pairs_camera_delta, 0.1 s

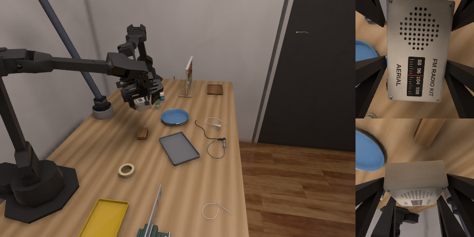R -137 -56 810, -11 47 88, -91 31 -28, 66. L -154 -72 851, 24 94 25, -91 31 -28, 59. Camera 558, -2 -83 -55

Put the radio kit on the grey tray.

R: rotation rx=+0.0 ry=+0.0 rz=+0.1 grip=-2 | L: grip=-10
